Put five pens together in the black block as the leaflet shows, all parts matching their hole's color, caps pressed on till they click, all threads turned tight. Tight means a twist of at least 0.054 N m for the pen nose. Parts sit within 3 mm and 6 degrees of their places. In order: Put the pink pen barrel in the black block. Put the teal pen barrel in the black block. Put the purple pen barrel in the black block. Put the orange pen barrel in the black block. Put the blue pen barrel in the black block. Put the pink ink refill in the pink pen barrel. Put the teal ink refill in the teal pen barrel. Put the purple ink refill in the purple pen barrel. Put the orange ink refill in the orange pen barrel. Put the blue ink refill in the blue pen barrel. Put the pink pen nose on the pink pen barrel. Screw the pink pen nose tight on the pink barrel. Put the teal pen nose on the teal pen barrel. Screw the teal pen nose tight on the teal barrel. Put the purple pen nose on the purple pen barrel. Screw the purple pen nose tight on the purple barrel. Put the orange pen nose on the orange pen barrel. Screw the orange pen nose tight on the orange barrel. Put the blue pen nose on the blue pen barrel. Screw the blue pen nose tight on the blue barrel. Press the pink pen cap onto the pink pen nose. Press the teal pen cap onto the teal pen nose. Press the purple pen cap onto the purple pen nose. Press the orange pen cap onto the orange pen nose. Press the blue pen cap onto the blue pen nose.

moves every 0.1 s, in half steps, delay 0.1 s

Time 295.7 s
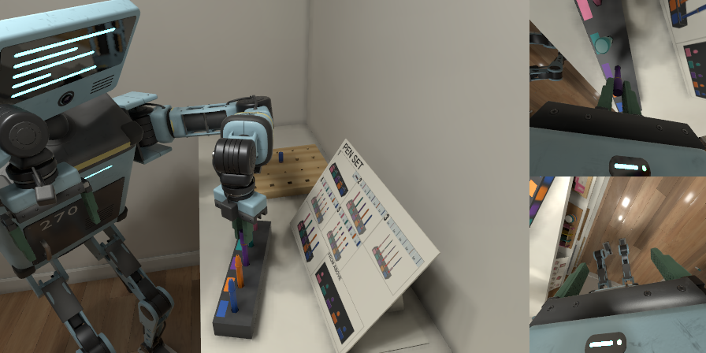C533 R406609373499600500438500421110e356569316 L485639402500600499579499439016e493596478

L500500500500500500516
hold
hold
hold
L500496500
L500486500
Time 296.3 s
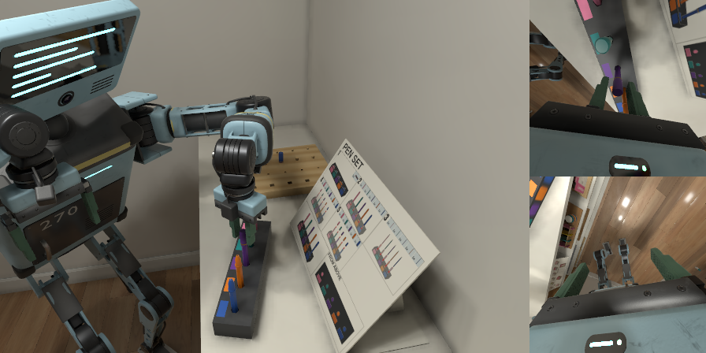C533 R406609373499600500438500421110e356569316 L485639402500600499579499439032e493596478

L500474500
L500464500
L501458519
L506458550
L509470579
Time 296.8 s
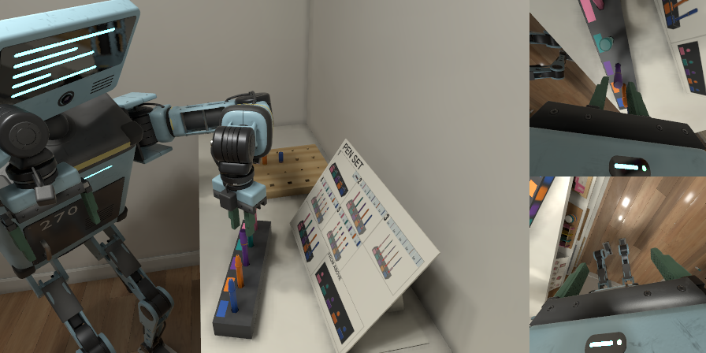C533 R406609372499600500438500421110e356569316 L485631405501600499579499439032e492592482

L510494598
L510510605e494510602
L511516607e486514610
L511514607e478514608
L511512607
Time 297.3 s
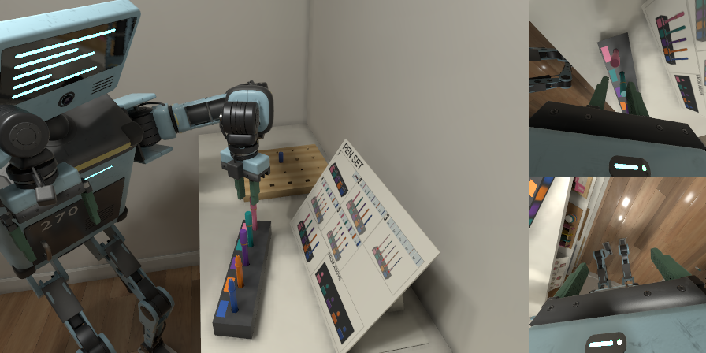C533 R406609373499600500438500421110e356569316 L488630432501600499579499439032e489595510

L511514607
L511514607
L511514607
L510512605
L511512607
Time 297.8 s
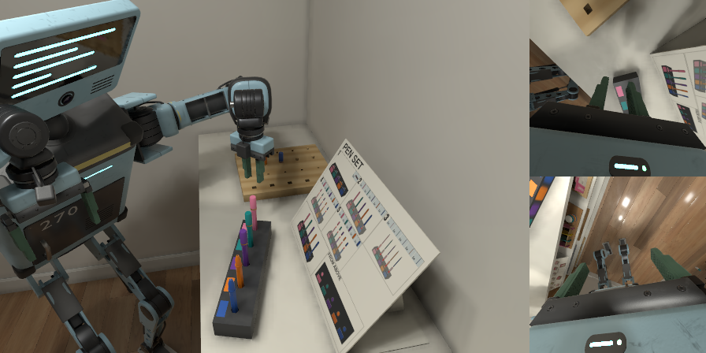C533 R406609373499600500438500421110e356569316 L491634461501600499579499439032e476601537

L511514607
L511514607
L510514605
L510514605e424518558
L511514607e425522550
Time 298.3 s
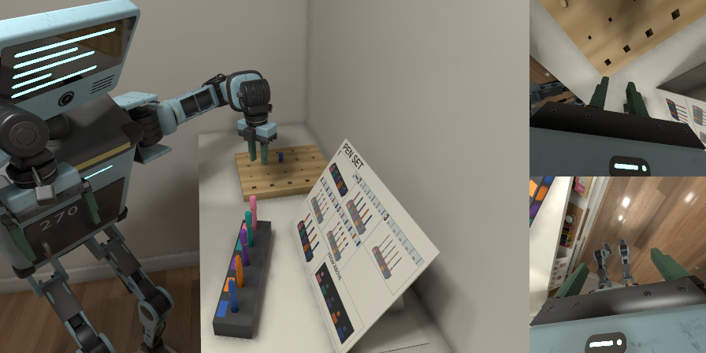C533 R406609373499600500438500421110e356570316 L494638491501600499579499439032e455605557

L511514607e422510542
L510514605e422488538
L510522601e429480531
L511534592e440488522
L509544569
